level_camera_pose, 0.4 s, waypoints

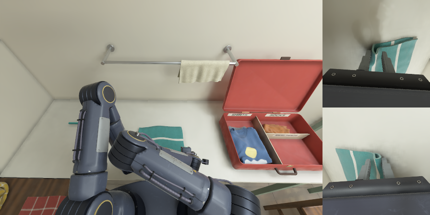R 129 788 294, 0 86 50, 0 50 -86, 26. L -130 788 294, 0 87 50, 0 -50 87, 26. Base. Head 0 50. Camera 822, 0 77 64, 100 0 0
R532697323500586550500550414026 L468697323500587550500450587026 B500500500 E500500

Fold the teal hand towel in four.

R532694319500591542500542409026 L468694319500591542500458591026 E499500
